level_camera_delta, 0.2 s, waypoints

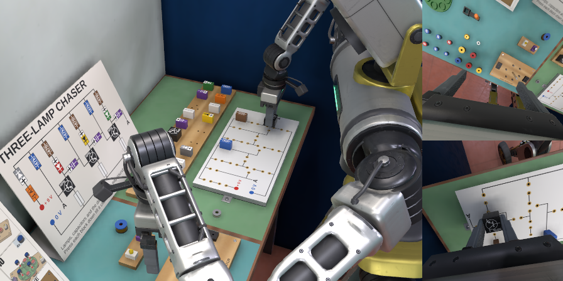R 185 888 1180, 0 100 0, -36 0 -93, 33. L -87 697 565, 0 100 0, 12 0 99, 110. Base. Camera 1704, 0 64 77, 100 -1 0

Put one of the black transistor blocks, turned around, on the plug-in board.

R500504500500500500467 B500500500
